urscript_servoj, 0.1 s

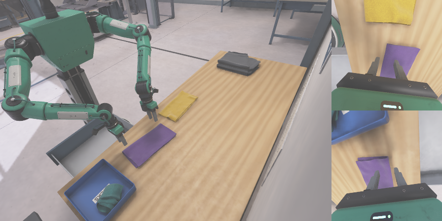R joints 69 31 -90 77 66 -66 -35, 704 -183 880, 21 3 -98, -97 8 -21, 43. L joints 84 11 -118 65 88 -52 -36, 724 50 879, 21 -5 -98, 97 -8 21, 42. Torso joints 747. Base. Camera 1349 -467 1646, -52 53 -67, 77 63 -10
servoj([1.2099, 0.5432, -1.5711, 1.3441, 1.1467, -1.1579, -0.6097]) # right
rq_move(156) # right
servoj([1.4724, 0.1949, -2.0537, 1.1299, 1.5277, -0.9138, -0.6346]) # left
rq_move(157) # left
set_torso([0.747])
set_base([0.000, 0.000, 0.0000])

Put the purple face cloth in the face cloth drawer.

servoj([1.2008, 0.5246, -1.5681, 1.3041, 1.1626, -1.1585, -0.6263]) # right
rq_move(163) # right
servoj([1.4534, 0.1879, -2.0472, 1.0989, 1.5372, -0.9160, -0.6609]) # left
